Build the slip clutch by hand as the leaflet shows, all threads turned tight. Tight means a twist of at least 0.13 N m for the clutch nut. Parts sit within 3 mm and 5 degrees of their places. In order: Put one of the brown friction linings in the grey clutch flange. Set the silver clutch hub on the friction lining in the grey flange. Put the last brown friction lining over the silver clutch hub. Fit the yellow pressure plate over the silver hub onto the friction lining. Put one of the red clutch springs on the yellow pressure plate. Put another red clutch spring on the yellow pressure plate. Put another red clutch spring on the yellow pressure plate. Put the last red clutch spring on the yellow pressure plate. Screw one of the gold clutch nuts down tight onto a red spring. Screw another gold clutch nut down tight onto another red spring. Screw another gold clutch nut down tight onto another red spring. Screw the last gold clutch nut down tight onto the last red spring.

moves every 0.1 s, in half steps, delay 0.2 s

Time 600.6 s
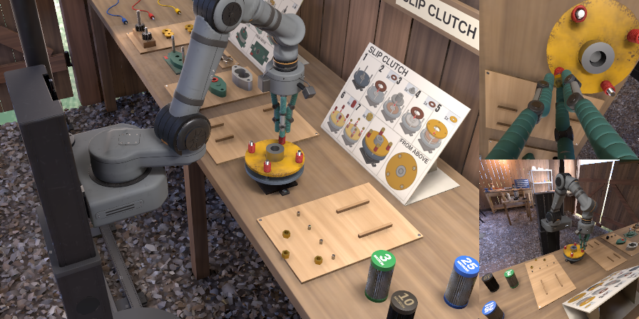C539 R527734575500600501477501403016e486631543

R500506500500612503500
R500506500502612501500
R500506500502612501500
R500506500500614503500
R501506498500614503500
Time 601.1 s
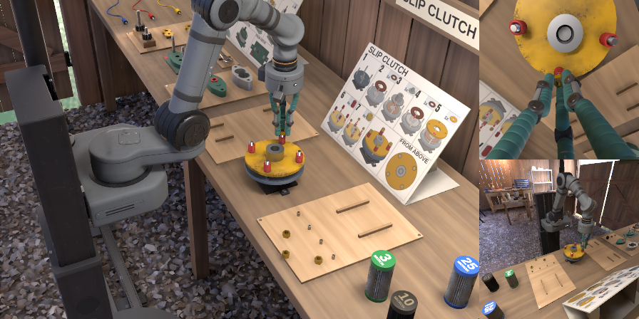C539 R527734575500600500402500480016e485630546

R501506498502614501500
R501506498502614501500
R501506498502612501500
R501506498500612503500
R501506498500612503500
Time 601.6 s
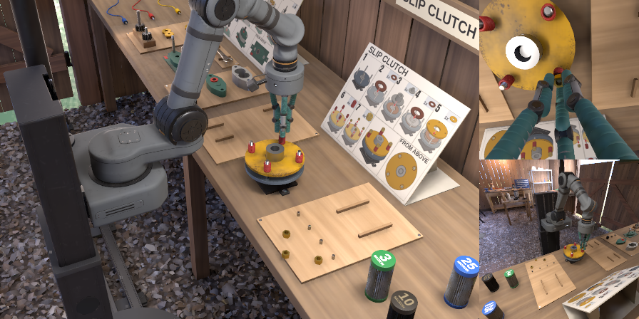C539 R527734575500600500434500575016e483630548

R501504498500612500500
R501504498500612500500
R501504498500612500500
R501504498500612500500
R503504500502612501500
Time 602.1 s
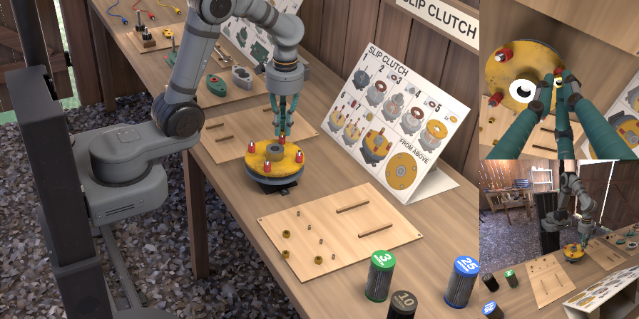C539 R527735575500600500522500598016e482630552

R503504500502614501500
R503504500500614500500
R503504500500612500500
R503504500500612500500
R503504500500612500500
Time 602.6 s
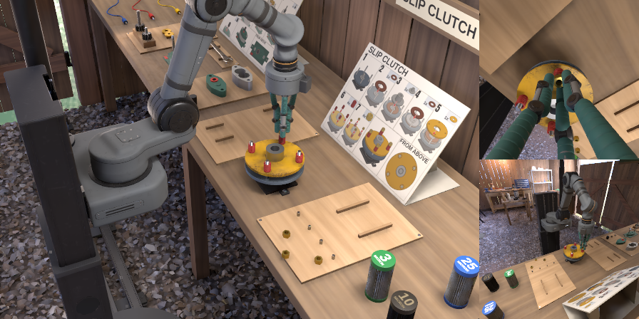C539 R527735575500600500598500520016e480630555

R503504500502612501500
R503504500502612501500
R503504500500604500500
R503504500500566500500
R503504500500524500500
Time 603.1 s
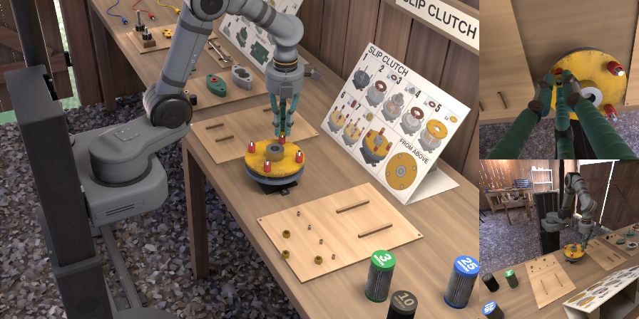C539 R527735575500600500576500435016e478631559

R503504500500506500500
hold
R503504500500496500510
R503504500500476500509
R501504498498450499500e506496489
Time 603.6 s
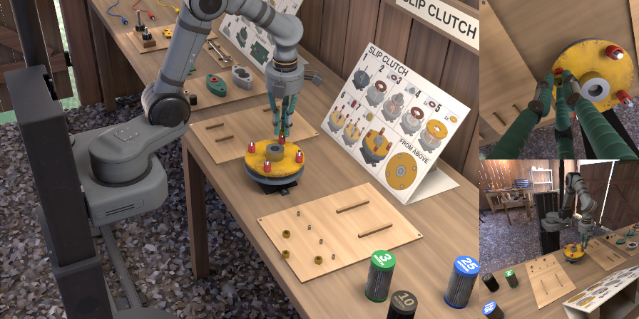C539 R527735575500600500571500429020e478631559

R500500500498422499500
R501498498500402500500
R500500500500392500500
R500500500500388500500
R500500500500388500500
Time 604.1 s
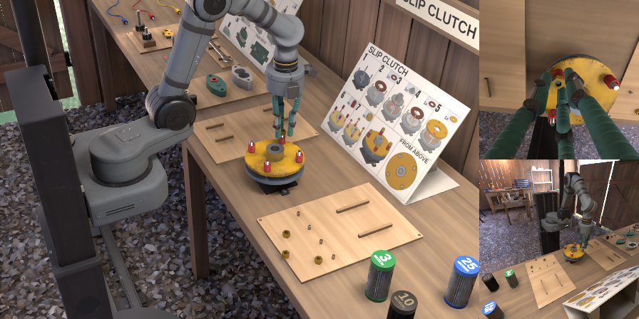C539 R527735575500600500600500505025e480630556

R498500499500390500500
R500500500500388500500
R500500500500390500500
R500500500500390500500
R500500500500390500500
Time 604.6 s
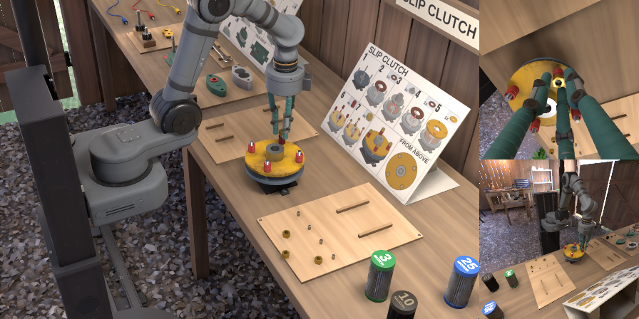C539 R527735575500600500555500584025e482630553

R500500500500388500500
R500500500500390500500
R500500500500390500500
R500500500500390500500
R500500500500390500500
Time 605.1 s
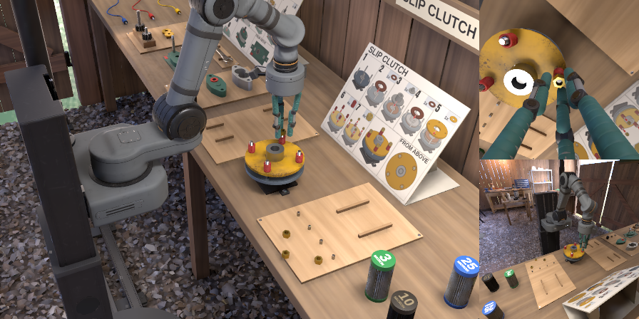C539 R527735575500600500455500589025e484630549

R500500500500388500500
R500500500500390500500
R500500500500390500500
R500500500498390499500
R500502500498390499500
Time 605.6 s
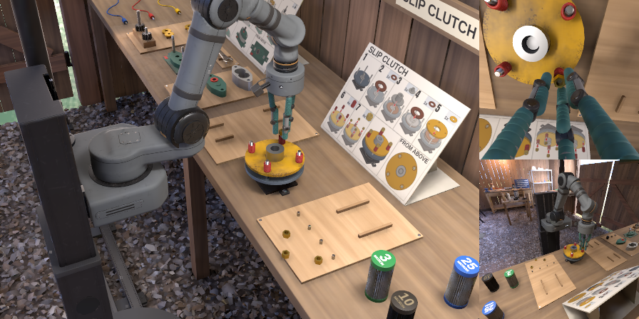C539 R527735575500600500400500506025e485630546

R499500502500390500500
R500500500500388500500
R500500500500390500500
R500500500500396500500
R500500500500436500500
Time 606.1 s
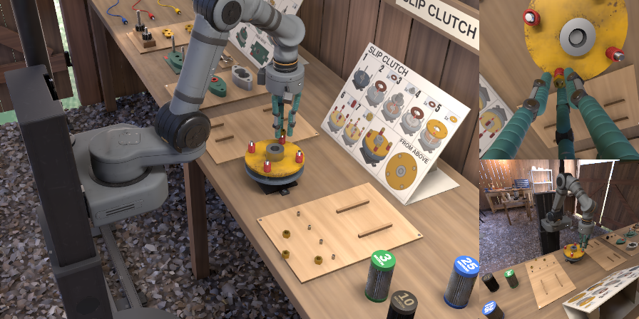C539 R527735575500600500453500412025e487631544

R500500500500478500500
R499500502500496500500
hold
R500500500501504498487
R501500498500526500500
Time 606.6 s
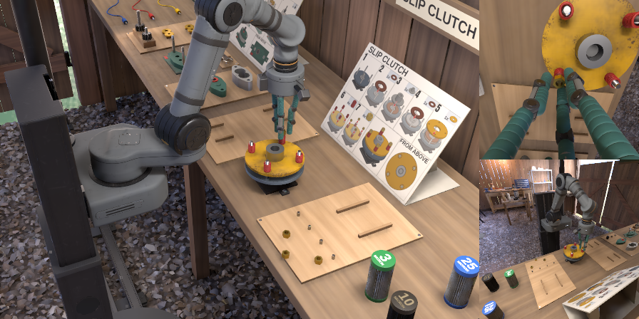C539 R527735575500600500471500404025e487631544

R500500500500550500500
R500500500502578501500
R500500500502600501500
R500500500502610501500
R500500500500610500500
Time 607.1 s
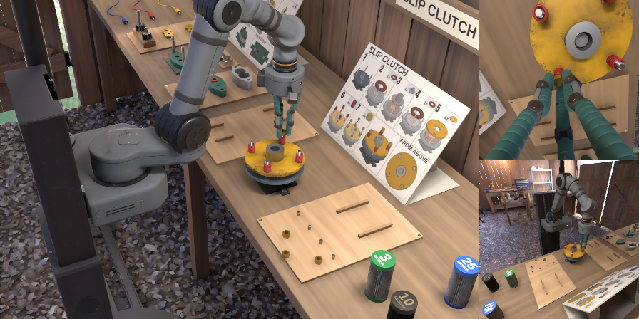C539 R527735575500600500424500435016e486631544

R500500500500612500500
R501500498502612501500
R501500498502612501500
R501500498502610501500
R501500498502610501500
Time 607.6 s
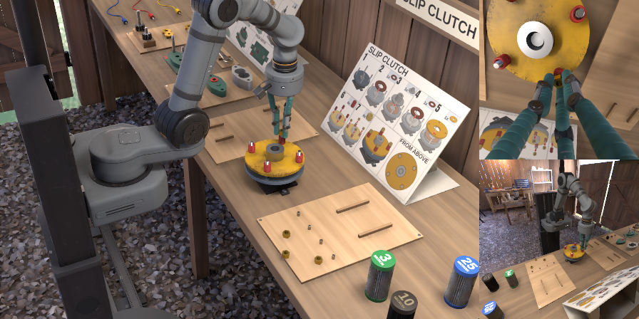C539 R527735575500600500409500542016e485630547

R501500498502612501500
R501500498500610500500
R501500498500612500500
R501500498502612501500
R501500498502612501500
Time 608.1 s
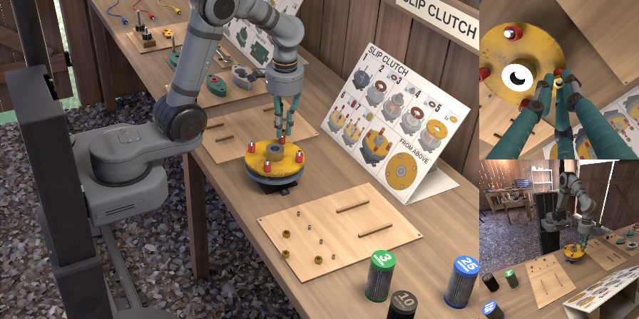C539 R527735575500600500491500600016e483630550

R503498500500612500500
R503498500500612500500
R503498500500610500500
R503498500500610500500
R503498500500612500500
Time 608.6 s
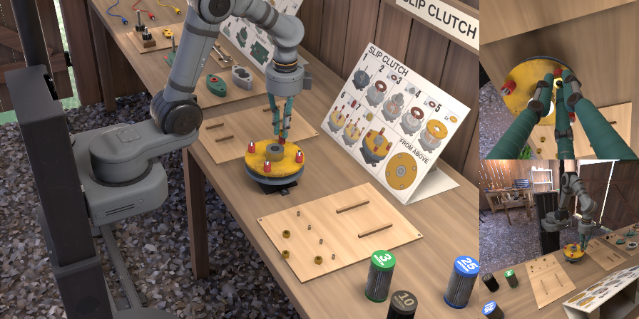C539 R527735575500600500575500566016e481630554

R503498500500612500500
R503498500500610500500
R503498500501610498500
R503498500501612498500
R503498500500602500500
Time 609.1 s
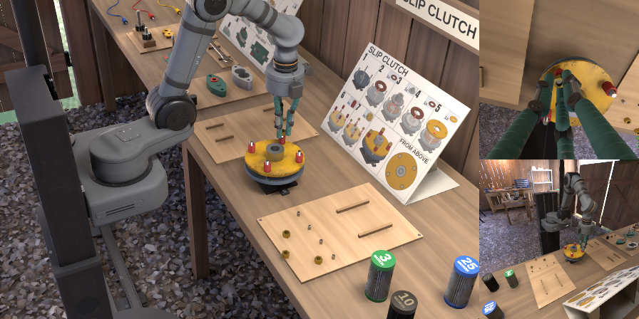C539 R527736575500600500595500468016e479630557

R503498500500564500500
R503498500500524500500
hold
hold
R503498500501474498510
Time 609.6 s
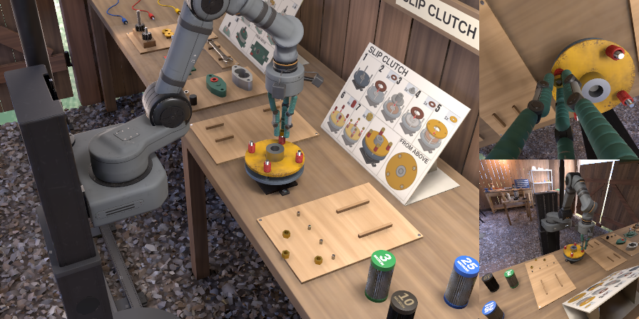C539 R527736575499600500567500426016e479631559

R503498500501446498508
R501498498498418499500
R500500500498398499500
R499500502500390500500
R499500502500390500500
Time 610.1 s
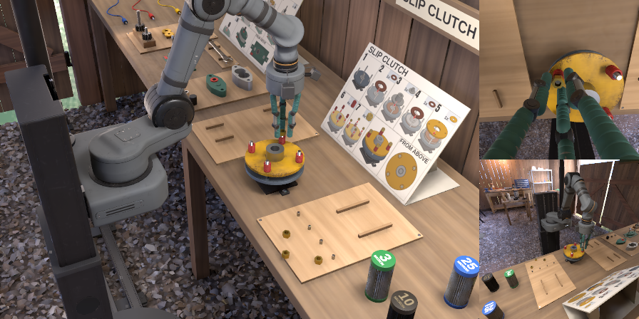C539 R527735575500600500597500474024e479630557

R498502499500390500500
R498502499498390499500
R500500500498388499500
R500498500500390500500
R500500500500390500500
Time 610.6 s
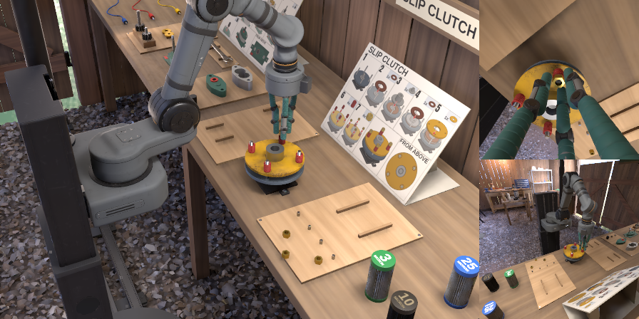C539 R527735575501600499571500571024e481630554

R500500500500388500500
R500500500500390500500
R500500500500390500500
R500500500500388500500
R500500500500390500500
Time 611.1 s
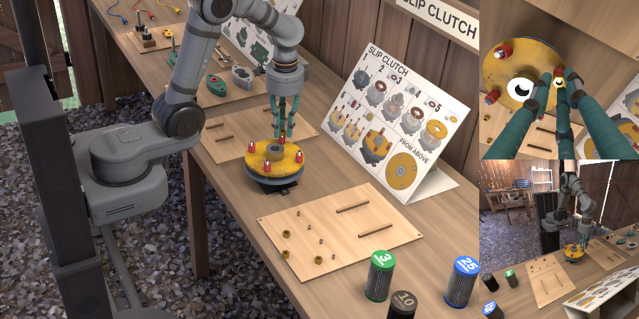C539 R527735575500600500464500593024e483630550

R500500500498390499500
R499500502498390499500
R499500502500388500500
R500500500500390500500
R501500498500390500500
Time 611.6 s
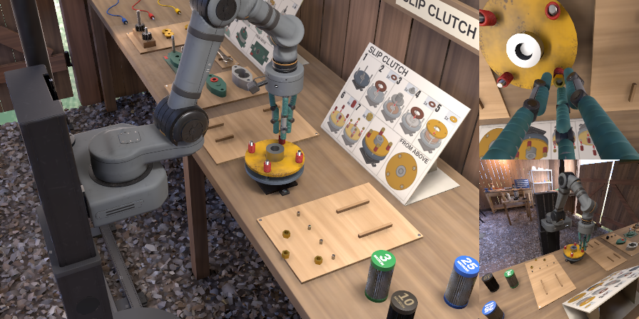C539 R527735575500600500404500527024e485630547

R500500500498388499500
R500500500498388499500
R500500500498390499500
R500500500500390500500
R500500500500398500500
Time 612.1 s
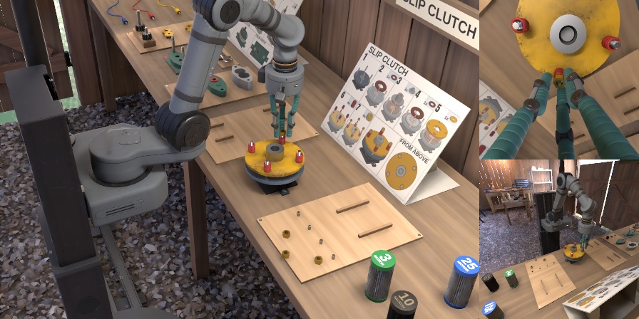C539 R527735575500600500429500430024e486631545

R500500500500434500500
hold
hold
R500500500500500500500
hold
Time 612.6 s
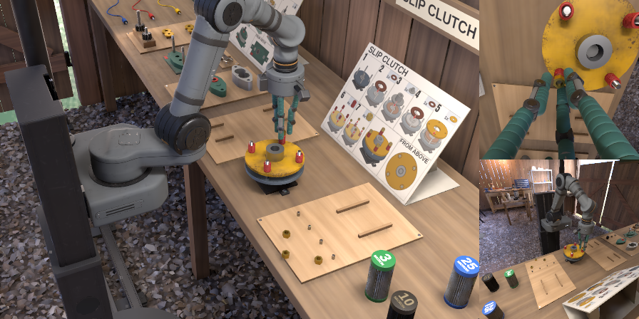C539 R527735575500600500471500404024e487631543

hold
R500500500500526500488
R500500500500554500500
R499500502500580500500
R500500500500600500500
R500500500502608501500
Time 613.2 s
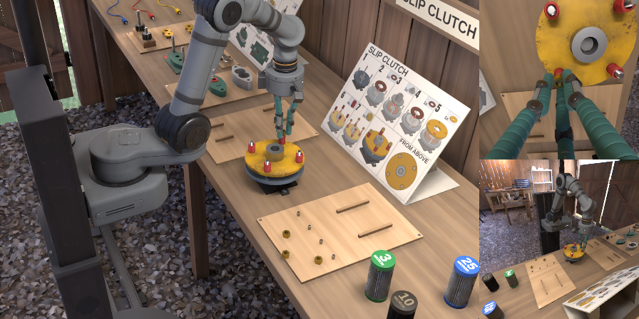C539 R527735575500600500439500421018e486631544

R500500500502610501495
R500500500502612501500
R501500498502612501500
R501500498502610501500
R501500498502610501500
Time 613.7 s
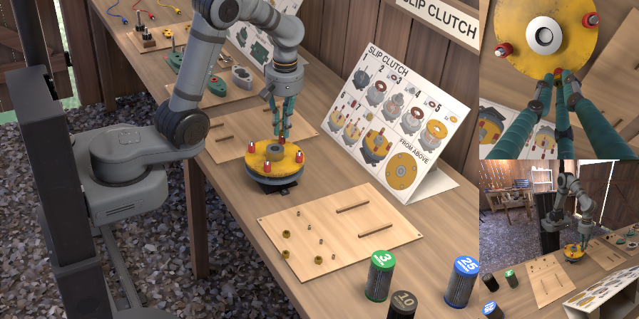C539 R527735575500600500403500523017e485630547

R501500498500610500500
R501498498500612500500
R501498498502610501500
R501498498502610501500
R501498498500612500500
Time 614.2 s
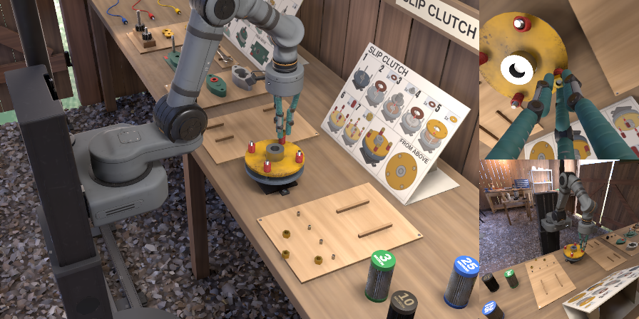C539 R527735575500600500460500592017e483630549

R501498498500612500500
R503498500500610500500
R503498500500612500500
R503498500500610500500
R503498500500612500500
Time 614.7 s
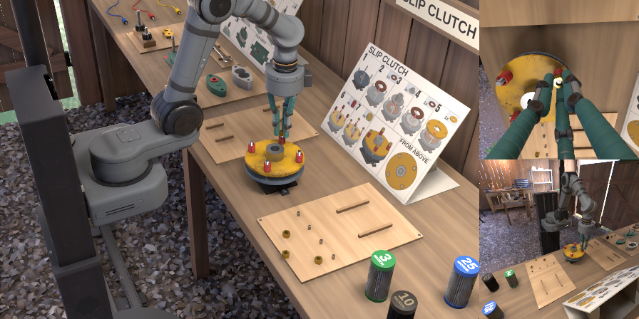C539 R527735575500600500560500580016e482630553

R503498500500612500500
R503498500501610498500
R503498500501610498500
R503498500500610500500
R503498500500610500500
